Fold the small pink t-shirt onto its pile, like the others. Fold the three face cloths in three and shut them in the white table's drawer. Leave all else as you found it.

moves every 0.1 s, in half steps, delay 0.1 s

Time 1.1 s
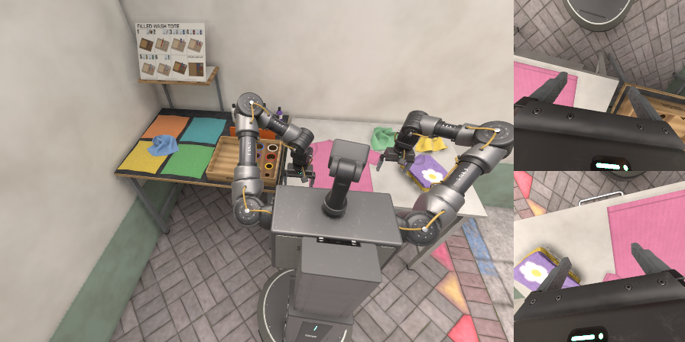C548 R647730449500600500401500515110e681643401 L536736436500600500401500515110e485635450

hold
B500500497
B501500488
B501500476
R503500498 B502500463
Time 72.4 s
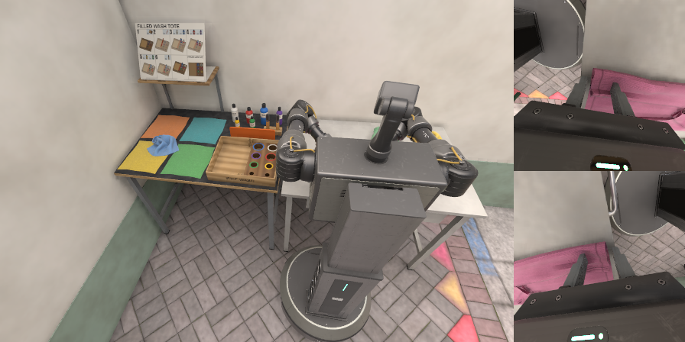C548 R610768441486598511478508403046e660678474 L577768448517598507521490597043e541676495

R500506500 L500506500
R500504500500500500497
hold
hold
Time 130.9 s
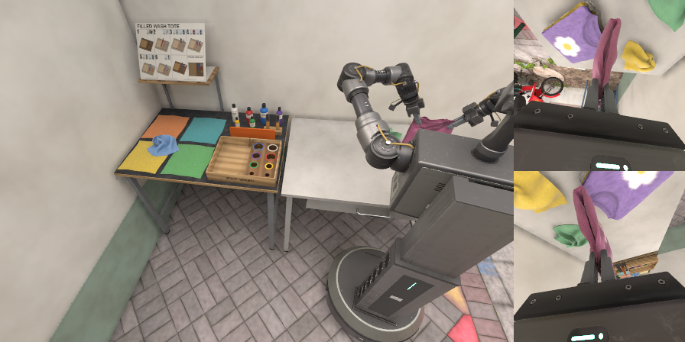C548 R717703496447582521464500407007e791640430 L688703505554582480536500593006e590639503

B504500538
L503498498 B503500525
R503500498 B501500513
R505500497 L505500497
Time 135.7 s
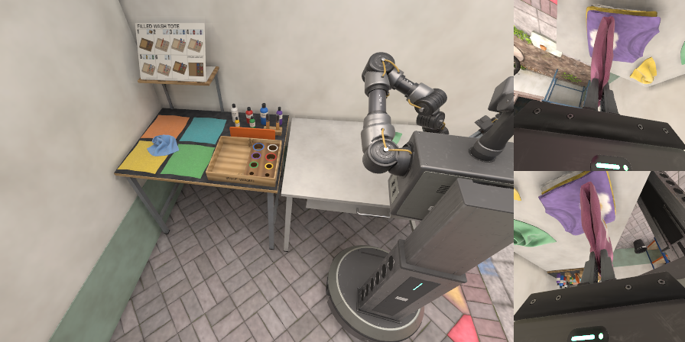C548 R727705459443582494510500401007e808641414 L697705454557582506490500600006e620624493

R518508471500490500500 L520508460500490500500
R516508472500490500500 L518508464500490500500
R513508476499492498500 L515508467500492500500
R512506481499492498500 L512506474500492500500
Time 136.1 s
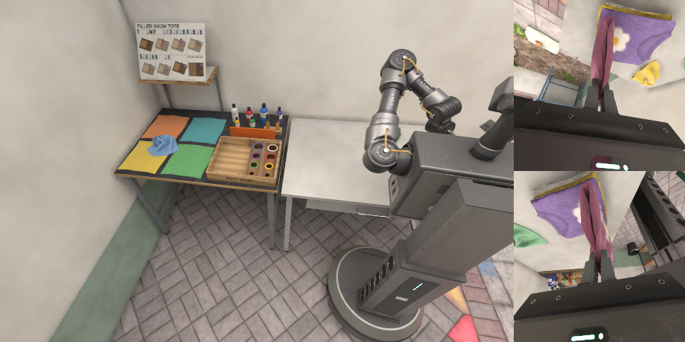C548 R731706453443582491516500401007e810642410 L701706446557582509484500599006e634620486

R508504486 L509504483e534474468
R505502492500496500500 L504502491500496500500e521472473
L501500497e510482485
hold
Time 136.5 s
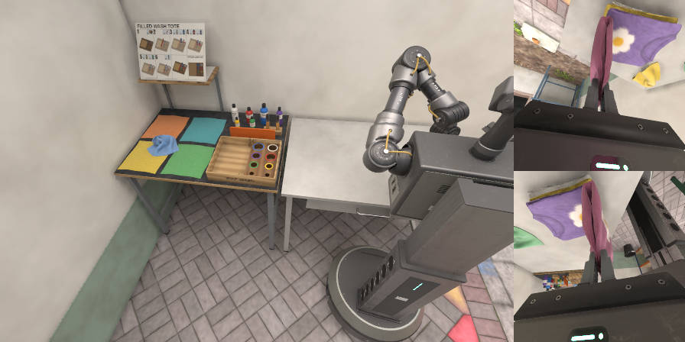C548 R732707451444582489519500402007e811642409 L702707444556582511481500598006e639615481

R500500500 L500500500
hold
hold
hold
hold
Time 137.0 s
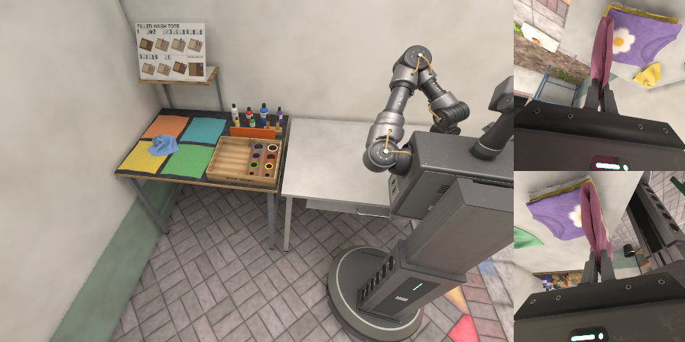C548 R732707451444582489519500402007e811642409 L702707443556582511481500598006e639615481

hold
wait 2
R500504500 L498504501
R498510501 L498510501
R498516504 L499516503
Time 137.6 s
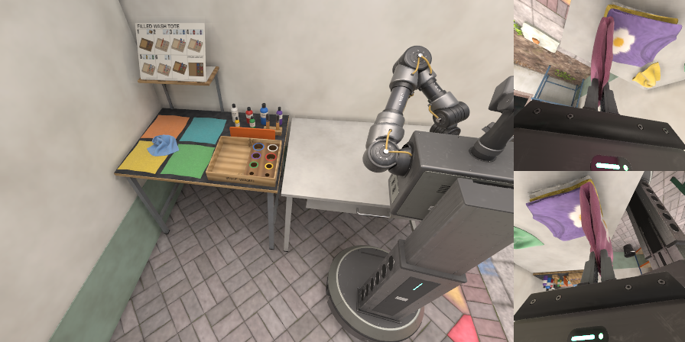C548 R732708451444582489519500402007e811643409 L702708444556582511481500598006e639616481

R498520504 L499520505
R499522505 L499522505
R497522507 L497522507
R497518511 L497518511
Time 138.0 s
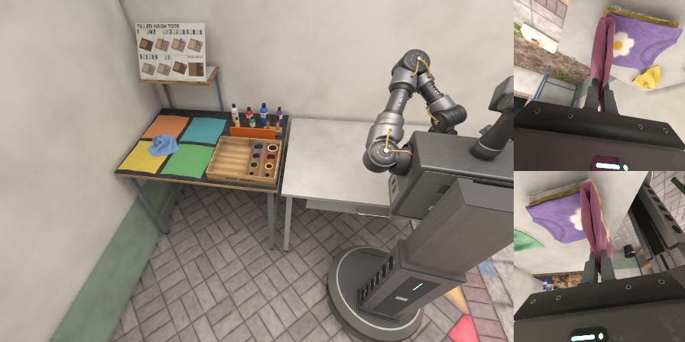C548 R731712453444582489519500402007e810645411 L702713445556582511481500598006e641621483

R495514515497500499500 L496514516497500499500
R494512522493500500500 L493512523495500499500
R491512528490500499500 L491512528492498498500
R490512534489500497500 L490512534489498497500
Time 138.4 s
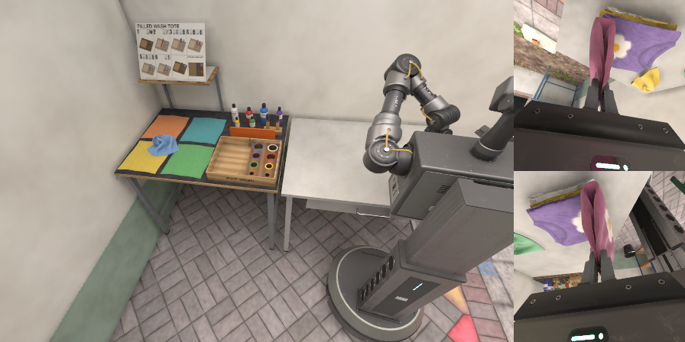C548 R730715457444581486519496402007e808646417 L701715449557582508481504598006e634627490

R490510534489500497500 L491512536487500498500
R492512533489498497500 L490512534487500498500
R492514533489498497500e468496547 L492512533486500497500
R492516533487500498500e465496547 L492516533486500497500
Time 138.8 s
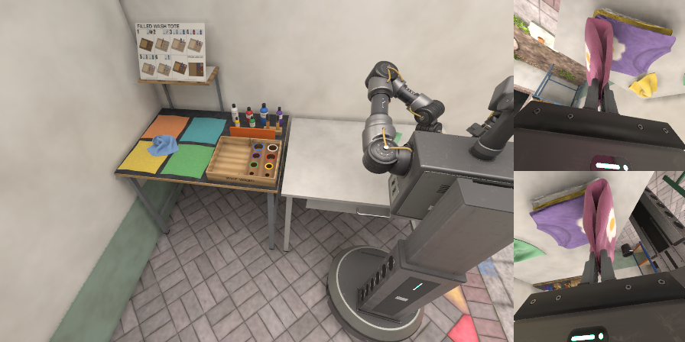C548 R729718464446581479519487403007e801646426 L699718456558581501481513597006e619638498

R492518533486500497500 L490520534486500497500
R492522533486500497500 L490522534486500497500
R490524534486500497500 L491524536485498498500
R492526533485500498500 L492526533485498498500
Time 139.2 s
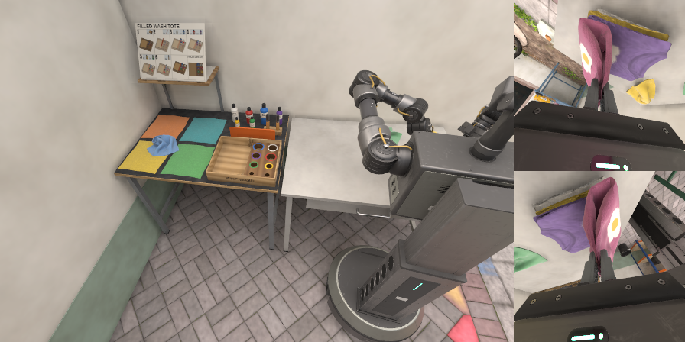C548 R727722471447580471518478404007e793646436 L697723463560580493481523596006e606649502

R492528533485500498500 L492528533485500498500
R493528532486500497500 L492528530486500497500
R492528530486500497500 L492528530486500497500
R493530527486500497500 L492528526486500497500
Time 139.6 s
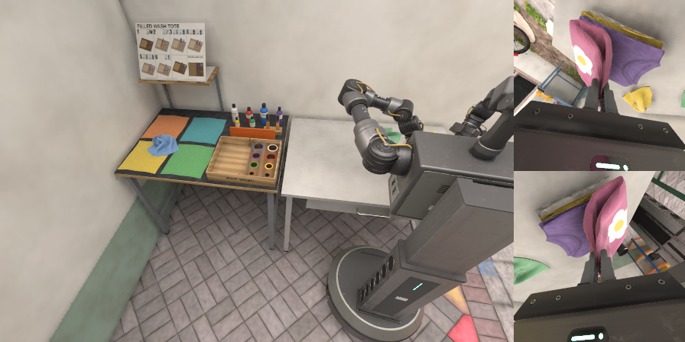C548 R725728478448577463518467407007e782649446 L696728470561577485482533593006e597658503

R494530525489500497500 L494528525486500497500e474530499
R493530523489500497500 L494530525487498498500
R494532522489498497500 L495532524489498497500
R495532519489498497500 L495532519490500499500
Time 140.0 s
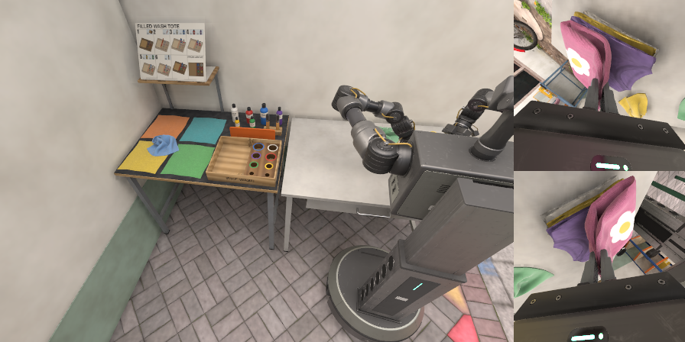C548 R724735483450575456517459410007e771653454 L694735475563575478482541589006e592665502

R495532519490500499500 L493532520490500499500
R494532517492500498500 L494530517492500498500
R497532514493500497500 L497530514493500497500
R496530512495500499500 L497530511495500499500
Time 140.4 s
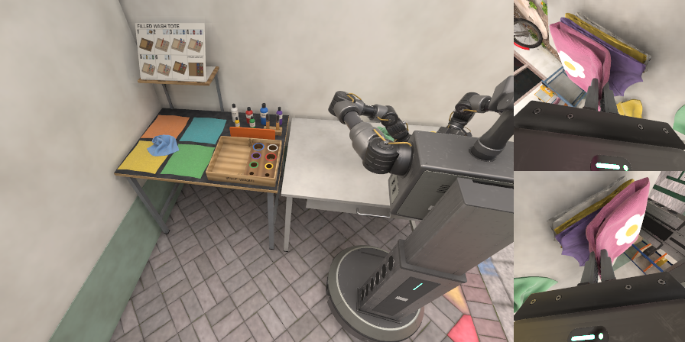C548 R723741487451573452517454413007e759658460 L693741479564572474483546587006e590671502

R497532511495500499500 L497532511496500500500
R498532508 L499532510496500500500
R498528508497500499500 L498528508495500499500
R499524505497500499500 L497524507
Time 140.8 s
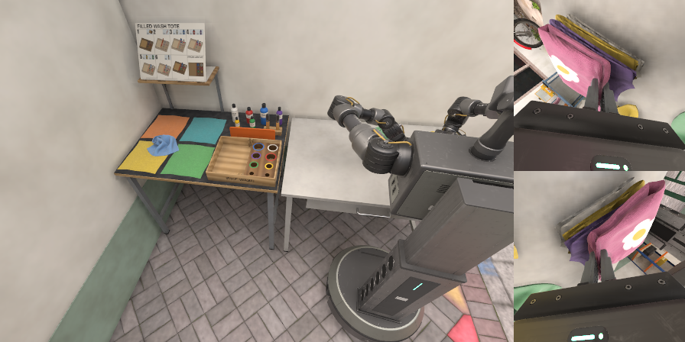C548 R723748489451571450517451414007e752663462 L693748481564571471484549585006e590676501

R498516504497500499500 L498516504
L498512501
R500504500
hold
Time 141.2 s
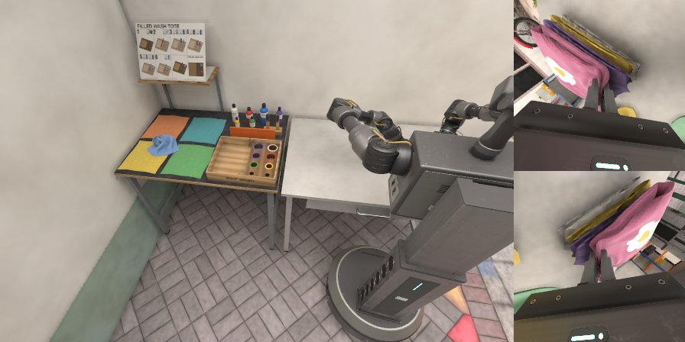C548 R722750489451571449517450415007e750666463 L693750482565571471484550585006e589678501

hold
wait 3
R501500502503500501505 L497502499502500503503
R500500504505500501513 L497502502507500503514
R500498507508500502500 L497502507509500504500
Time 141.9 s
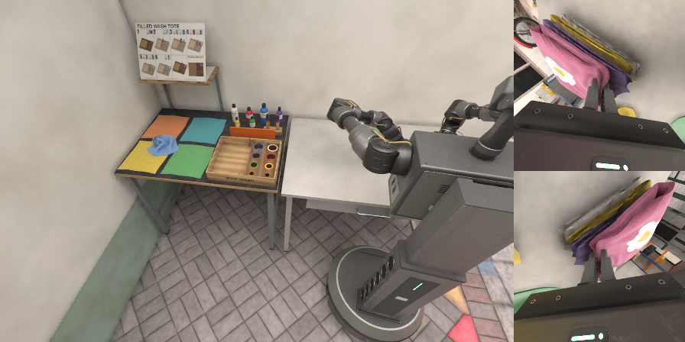C548 R722750490451571450517451414015e751666463 L693750482564571472483549586013e589677501

R499498510510500501511 L498498508511500503511
R497496511513500502500 L497494511514500503500e505478504
R497496511515500502510 L497496514515500502510e505478504
R498496513518500503500 L498494513515500502500
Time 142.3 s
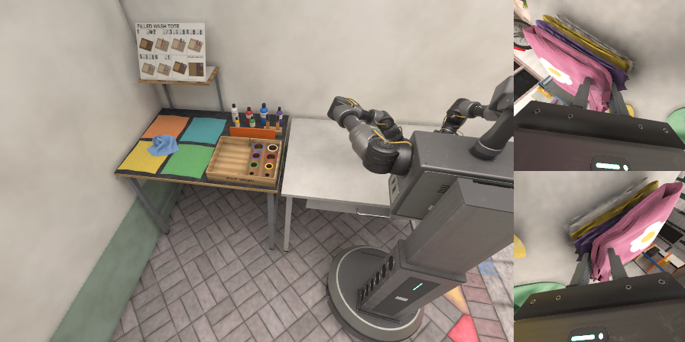C548 R722750492450574455518458411038e756664461 L692749484563575478482541589038e590674502

R498496513518500503507 L497496511516500504507
R497496514515500502500 L497496514516500504500
R497496514514500503500 L497496514515500502503
R495496515514500503500 L497496514513500502500
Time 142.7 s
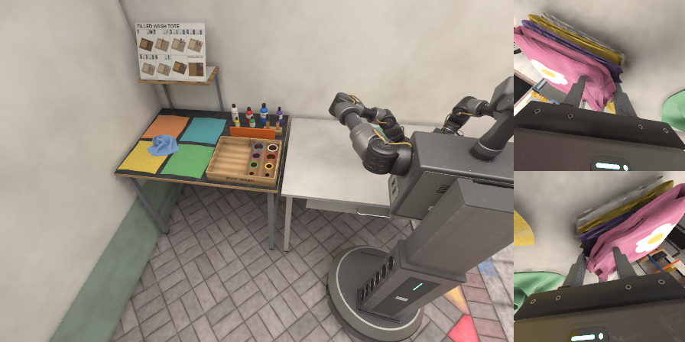C548 R721749494449578465518470406048e763663459 L691749487561578487482530594051e591671502

R497496514513502502504 L497498514513500502500
R498496513510502501500 L497498514511500503500
R498496513508500502500 L497496514508500502503
R498496513508500502500 L496494512508500502500
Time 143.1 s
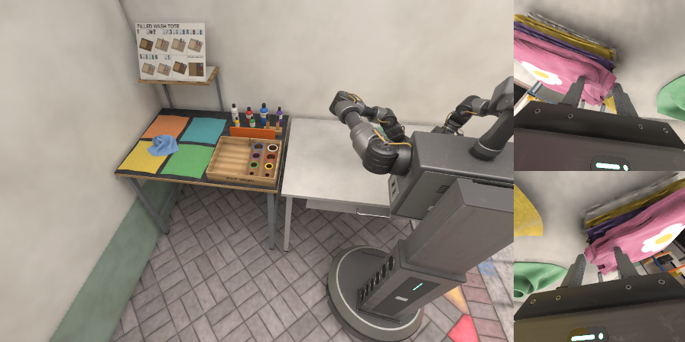C548 R721748497447580472518478404052e766663457 L691748490560580493481522596054e592669502

R500494512510500501500 L493494509510500501500
R503488510511500503500 L490488503510500501500
R508480509511500503503 L488482500511500503500
R511472507511500503500 L486472499511500503500
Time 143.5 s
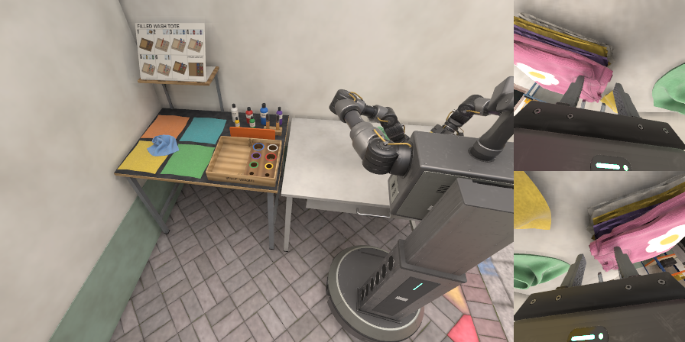C548 R721746500446581477519485403052e769662456 L689746491559581499481515597054e591666502

R516466507513500502500 L484466500513500502500
R516464507513500502500 L484464500511500503500
R515464505511500503500 L485466498511500503503e497462499
R514472503 L487472498508500502500e497468499
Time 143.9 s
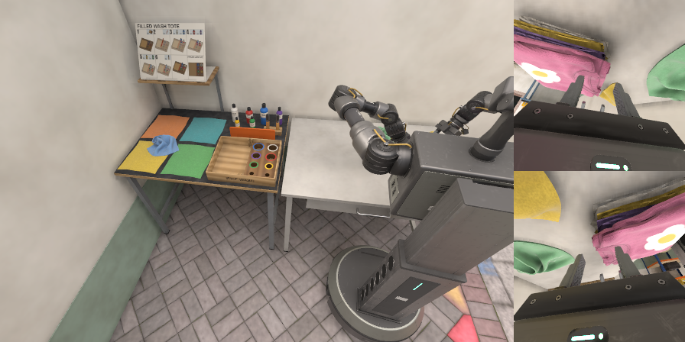C548 R724739501445582484519494402055e776657452 L686739491557582505481507598054e589659502

R508480502505500501500 L493480500e497480499
R504490502 L496490500e497492499
R500498500500500500500 Le500498500
R500500500
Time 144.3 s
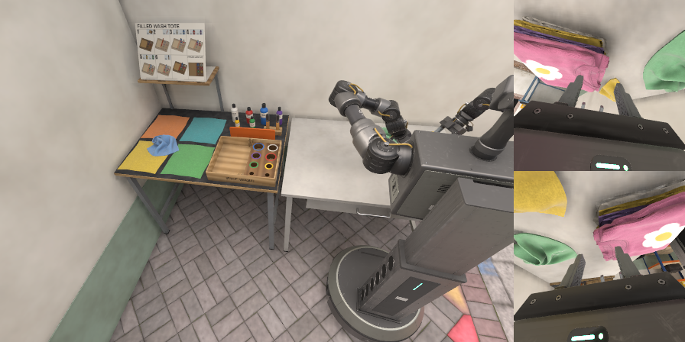C548 R725736502444582487519497402055e778656451 L684736491557582508481504598057e589657502

hold
hold
hold
R501496502499504498500 L497496502501498502500
R504488502498508497500 L492490507500496504497
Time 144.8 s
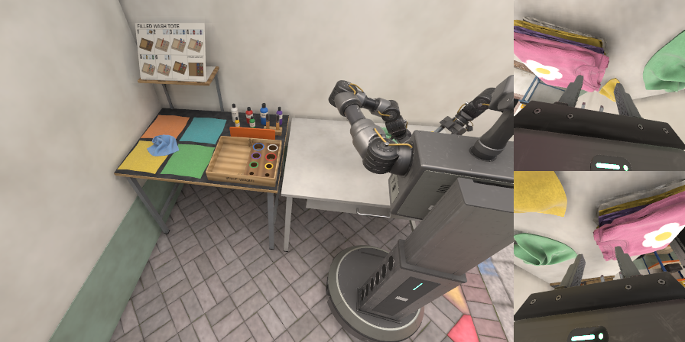C548 R725736502444582486519496402055e777655451 L684736491557582508481504598057e589656502

R505480504498512492500 L487482513500492507500
R509472507497518490497 L481476518501488509496
R508466509496524489500 L477470523500484512500
R509462511495530487500 L474468527498482513500
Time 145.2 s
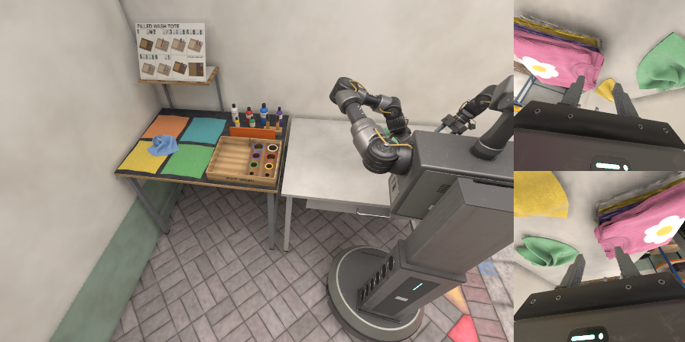C548 R727731503448585491507493400052e779652449 L681732494552585512474503597052e589650501

R509462511495532487500 L473468528498482513500
R510462513495534487500 L473470528500482512500
R506468515495534487500 L474474527500482512500e504456491
R505472516496536486500 L475478529497482511497
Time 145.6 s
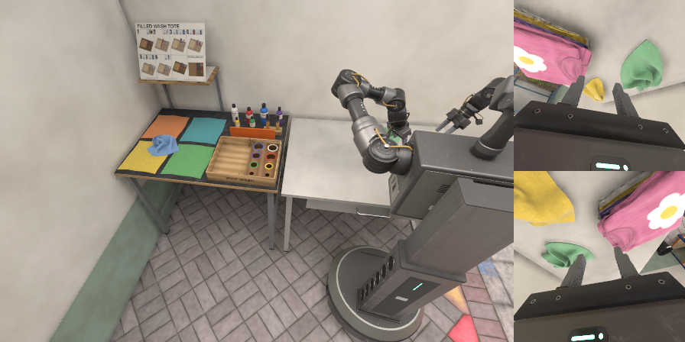C548 R729723506455589499483490402052e780648448 L675725500542589517461501592052e590641500

R504478514494538485497e493478500 L477484528496482509497
R502480515495542487500e490480503 L479488527498484508500
R502482520494548485500e487482505 L478490529498484508500
R503482521494556485500 L477490532497482507500
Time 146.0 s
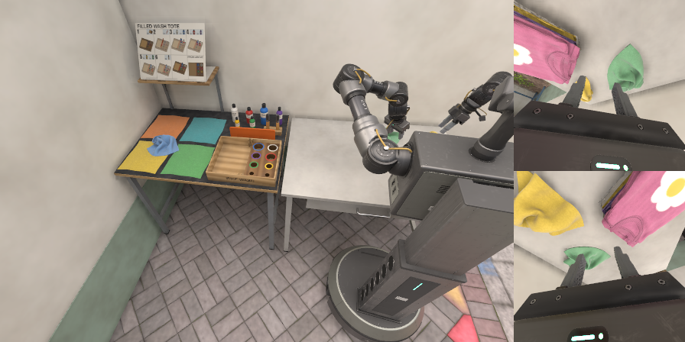C548 R729719509465593507454489412049e779644448 L671722506534592520450500587049e590636499

R504484523495560484500 L477490532497482507500
R503484524496562486500 L478490534499482505500
R503484524499564487500 L479490531499482505500
R503486524503564489500e470480513 L479492531499482505500
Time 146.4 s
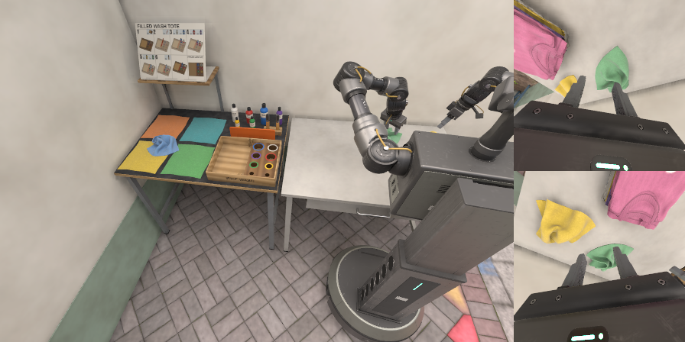C548 R730716514480597516420493440049e774642450 L666720513528594522439499580049e589634498

R503488524504560491500e468470510 L482494529499484505500
R503488521505556492500e467466508 L483494526499486505500
R504490519506550494500e470474509 L486494523499488503500
R504492514507542496500e476482507 L488496519499488503500
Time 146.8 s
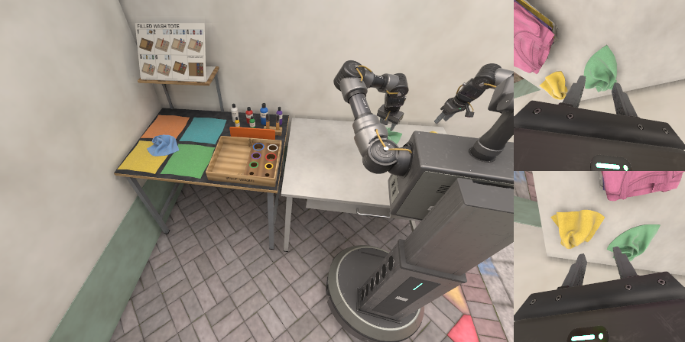C548 R731713519495597524402500478049e768636452 L662719519522595524431498572049e590633497

R503494510505530497500e485496506 L490498515499492503500
R500496504503518498500e490502506 L495498508499496503500
R499500503 L498498504500498500500
hold
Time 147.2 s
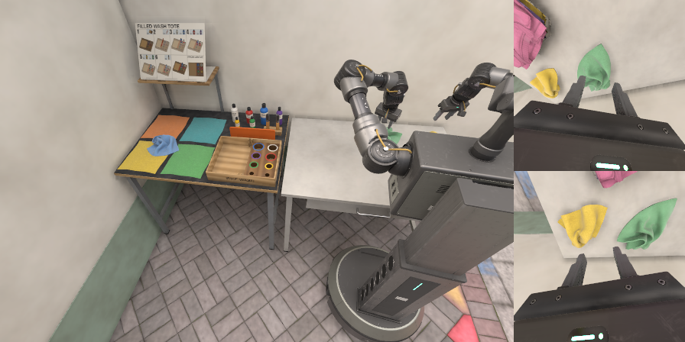C548 R731712521502596528400502498049e765635453 L661718521519595524428497569049e590632497

R500500500500500500500
hold
R502500499 L502500499
R503500498 B500500502
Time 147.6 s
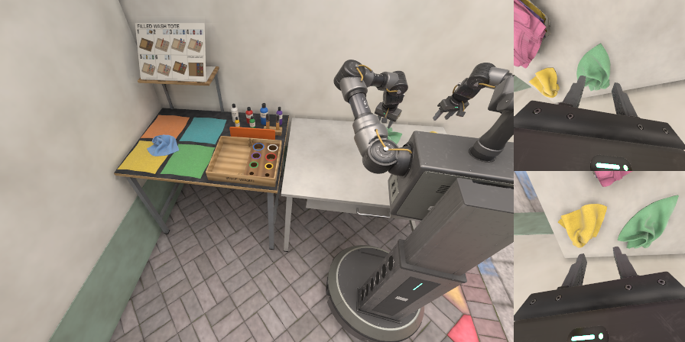C548 R731712521502596528400502498049e765635453 L660718521519595524427497569049e590633497

R505500497500502500500 L504500500 B500500504
R507500496 L506500499 B500500507
R509500495500502500500 L509500499500502500500 B501500509
R512500493500502500500 L512500497500504500500 B501500513
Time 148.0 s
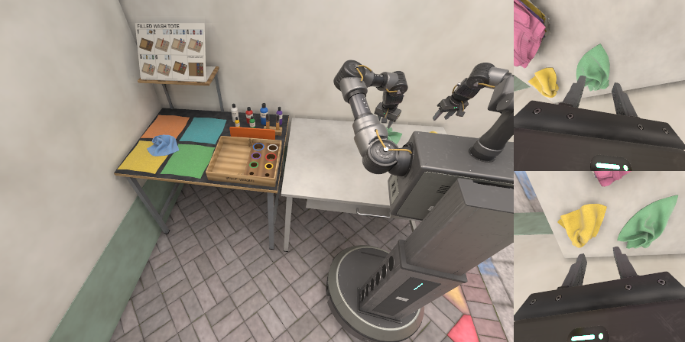C548 R730712521501596528400502497049e765635454 L659718521519595524427497568049e589633496

R515500491500504500500 L518500499500504500500 B501500515
R521500488500504500500 L521500497500504500500 B501500517
R527498484500504500500 L526498496500506500500 B501500519
R531498482500506500500 L531498498500506500500 B501500521
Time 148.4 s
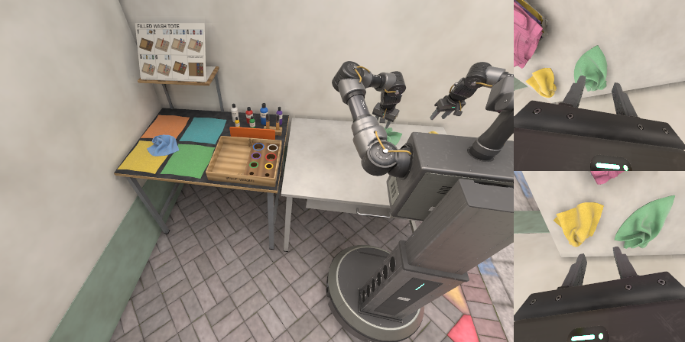C548 R727712523501596528400502495049e766635458 L656718521519595525426497567049e587633494

R534498479500508500500e529492483 L537500499500506500500e533494501 B501500521
R539500479500508500500 L540500497500508500500 B501500522
R547500477500508500500 L543500498500510500500 B500500523
R546500475500508500500 L545500497500508500500 B500500524
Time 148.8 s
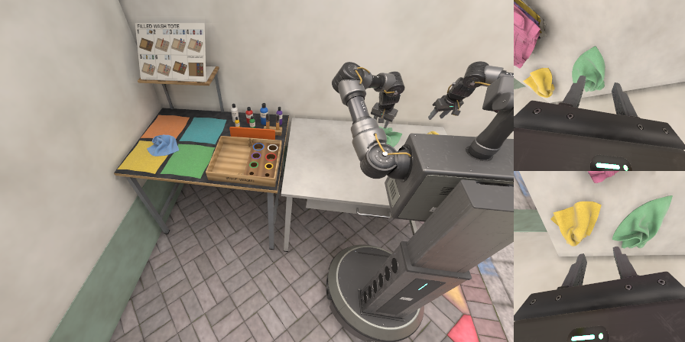C548 R726712523501596528400502494049e767635462 L655718521518595525425497566049e586632490

R545498473500510500500 L545500497500508500500 B501500524
R545500473500510500500 L546498496500510500500 B501500524
R547500477498508501500 L547500500502510499500 B501500523
R548500476498508501500 L548500499502510499500 B502500522
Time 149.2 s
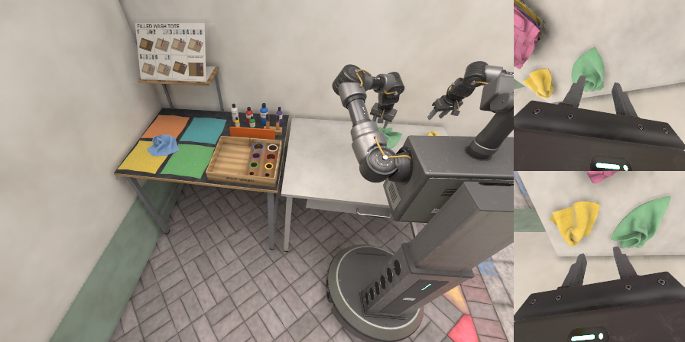C548 R725712523500596528400502494049e770635465 L654718521518595525425497566049e586633487

R548500476499510498500 L547500497500508500500 B502500520
R547502477499510498500e535494477 L546500498500508500500e542496500 B501500519
R542500477500508500500 L543500498500508500500 B501500518
R538498477500508500500 L537498496500508500500 B501500516
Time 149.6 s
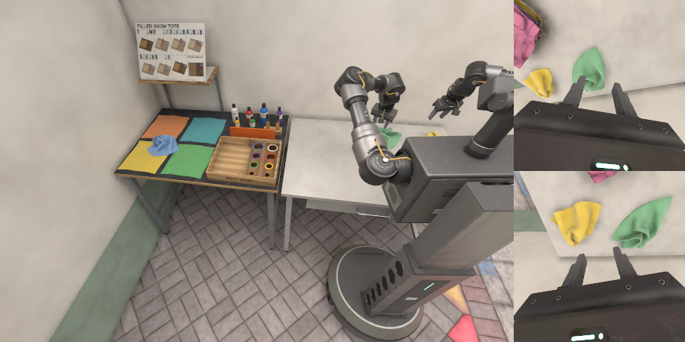C548 R726712523501596528400502495049e772635467 L655718522518595525425497566049e588633484

R534498479500508500500 L536498497500508500500 B500500514
R530500484500506500500 L532500499500506500500 B500500511
R527500486500504500500 L528500500500506500500 B500500508
R525500487500504500500 L523500500 B501500505
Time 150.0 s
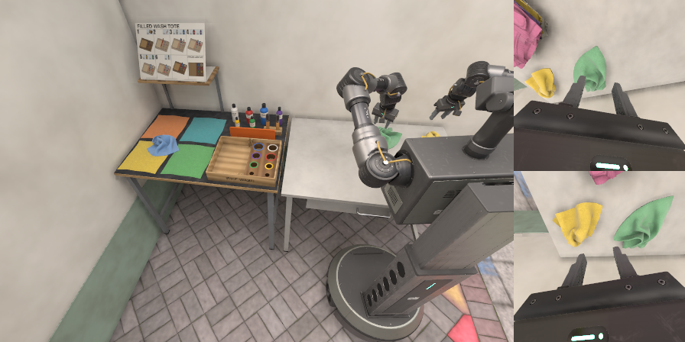C548 R728712522501596528400502496049e775635468 L657718521518595524426497567049e590633482

R520500490500504500500 L518500499502504499500
R515500494 L513498499
R510500494500502500500 L509500499500502500500
L506500499
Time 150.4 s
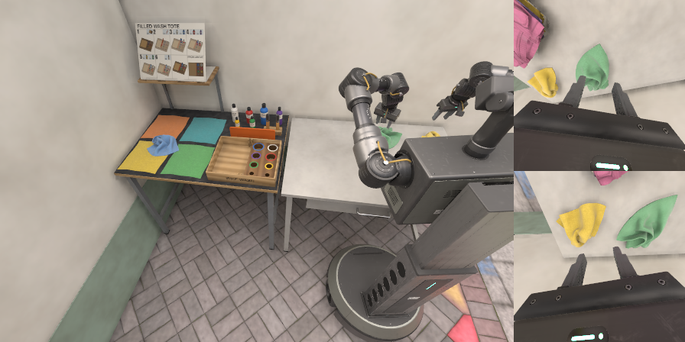C548 R731712521501596528400502497049e777636467 L660718521519595524427497568049e592634482

R503498498 L504500500
hold
hold
hold
R497502502499494498500 L500504500500504500500
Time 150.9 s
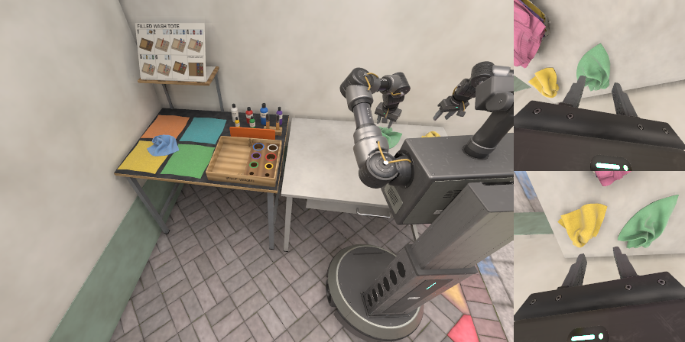C548 R731712521501596528400502498049e778636466 L661718521519595524427497568049e593634482

R496508505500486496500e489490504 L503510501499508503500
R493516511499472491500e478476506 L504518502498514504500
R489520516497460488500e470480513 L505524501497520507500
R485526521495450484500e466494521 L505532501497528507500
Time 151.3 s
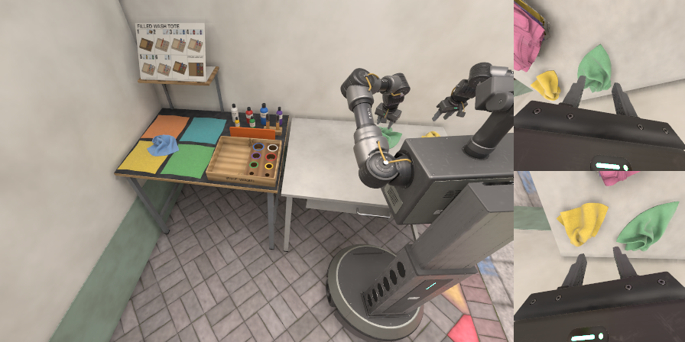C548 R730714522502596527402507483049e774632468 L661721522519596522432496574049e595636483

R479532524493440481497e461506528 L509538504497532507497
R480536528494434478500e457512530 L509544504495534508500
R478538529494428478500e455512529 L509544504495536508500
R478540529492424479500e452512529 L509546504496538505500
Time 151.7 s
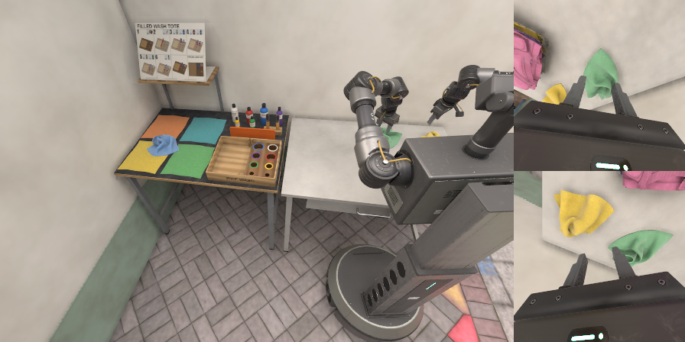C548 R726721528504597524420518443046e765634474 L663729522518597514452496588046e601640484

R478542529492422479500e449512528 L509544504496536505500
R476542530493422481500 L509546504496534505500
R477540528493424481500 L509544504498532504500
R479538527494428482497 L508540505498526501500
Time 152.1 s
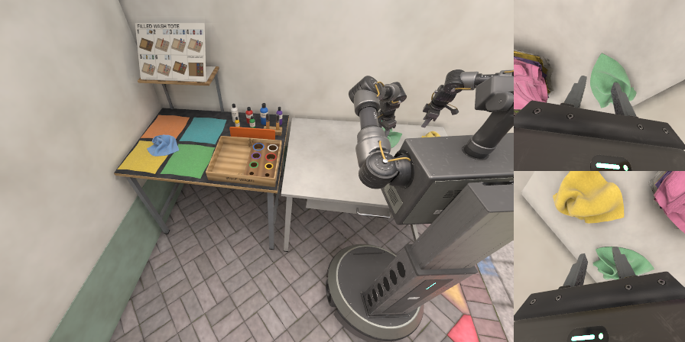C548 R721730534506598521466522408046e754637479 L665739523517598507476498597046e607646484

R479536524494434485497e461528521 L507534503498520501500
R481536523494436485500e466532518 L504530502498516501500
R483536522495438487500e468534517 L504528502501514502500
R483538522495436487500e467534515 L504528502501512502500
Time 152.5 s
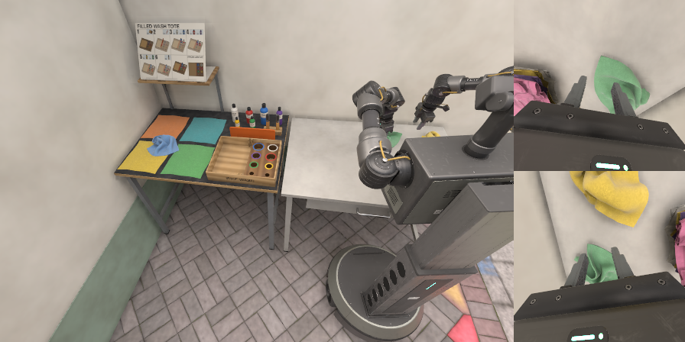C548 R717738539507598519515518403043e746644483 L666746524517599503491499600046e611651484

R480538521493434488500e464534514 L504528502499512503500
R478540522493432488500e462536514 L504530502499510503500
R478540522495434487500e463540513 L504526502501510502500e510528501
R482540520496436489500e465544512 L503526501501508502500e507534500
